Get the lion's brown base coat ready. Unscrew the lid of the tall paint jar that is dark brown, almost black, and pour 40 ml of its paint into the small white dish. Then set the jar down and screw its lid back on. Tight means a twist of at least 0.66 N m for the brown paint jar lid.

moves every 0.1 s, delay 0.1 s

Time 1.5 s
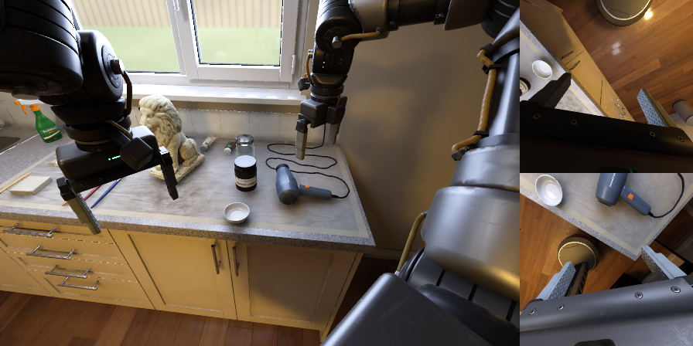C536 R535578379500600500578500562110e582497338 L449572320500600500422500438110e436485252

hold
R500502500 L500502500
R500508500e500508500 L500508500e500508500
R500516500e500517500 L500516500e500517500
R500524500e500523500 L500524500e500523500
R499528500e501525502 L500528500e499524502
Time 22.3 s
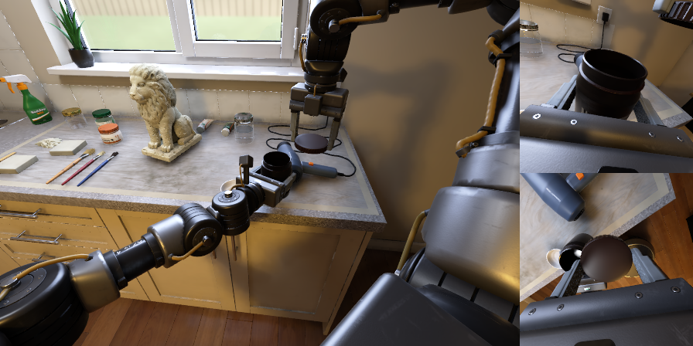C536 R530571374500600500588500452079e580493334 L513597383552514585585500448081e427582285

L475495496493500493500
L466494494490501490500
L461493493489501489500
L464493493488500488500
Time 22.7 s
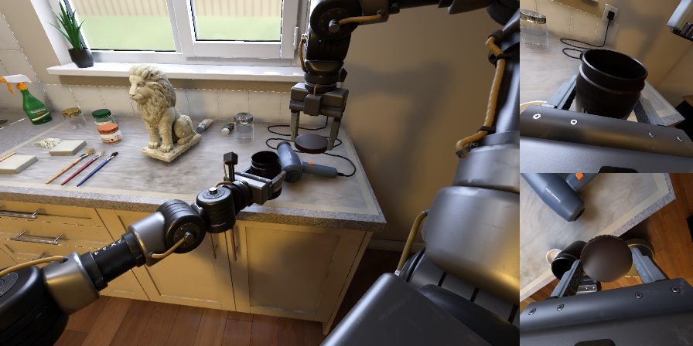C536 R530571374500600500588500452079e579493334 L504596382553517583585488448081e418581283

L475497493486500487500
L488501494485500486500
L497507495485500486500
L502511495486500487500
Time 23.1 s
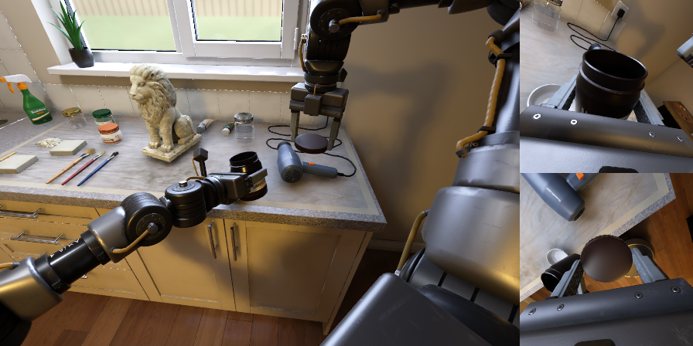C536 R530571374500600500588500452079e580493335 L494595379557523579580464453081e409582279

L502512496490500490500
L502509497494500493500
L501504499497500496500
hold
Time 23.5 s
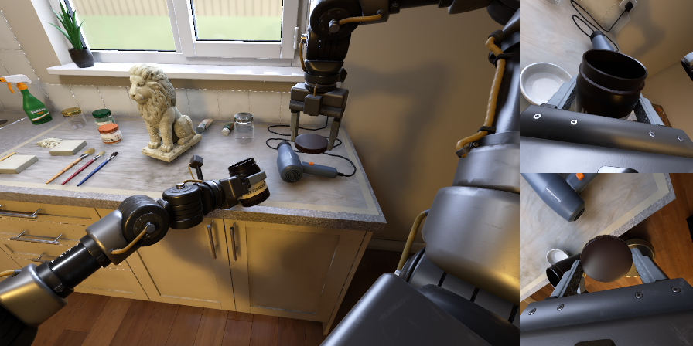C536 R530571374500600500588500452079e580493334 L494600378560526576574446460081e410586278

hold
hold
hold
hold
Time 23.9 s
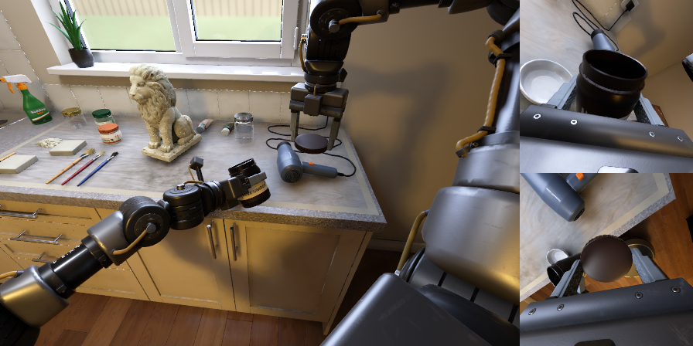C536 R530571374500600500588500452079e580493334 L494600378561526575573445460081e410586278

L499498498
hold
hold
hold
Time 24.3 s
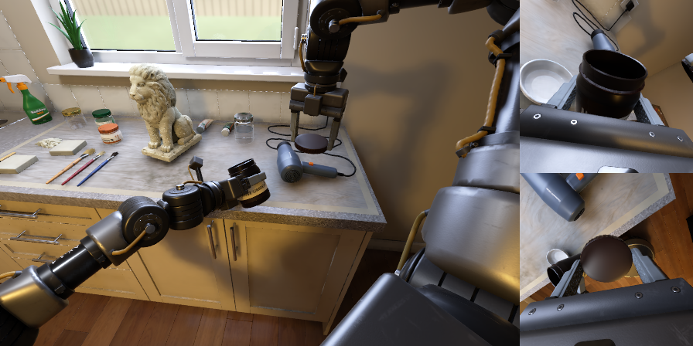C536 R530571374500600500588500452079e580493334 L494600378561526575573445460081e410586278

hold
hold
hold
hold
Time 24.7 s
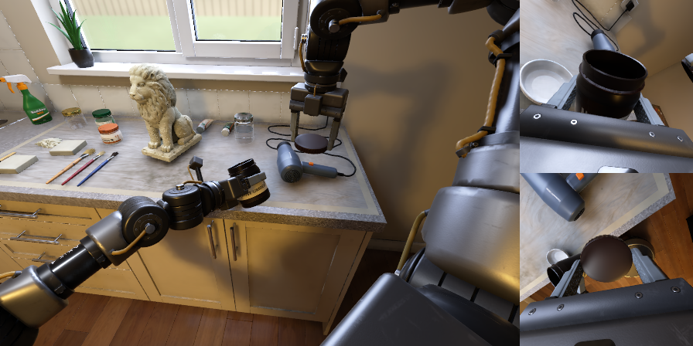C536 R530571374500600500588500452079e580493334 L494600378561526575573445460081e410586278

hold
hold
hold
hold
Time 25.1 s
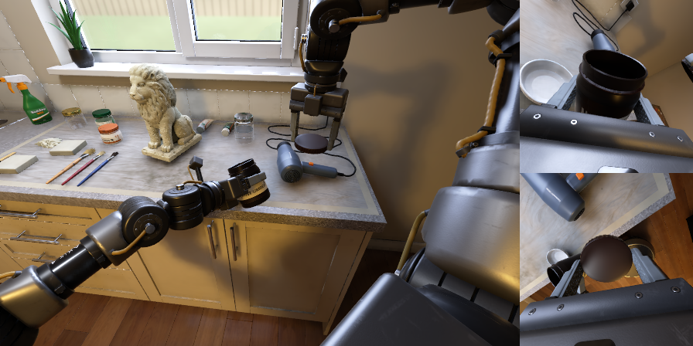C536 R530571374500600500588500452079e580493334 L494600378561526575573445460081e410586278

hold
hold
hold
hold
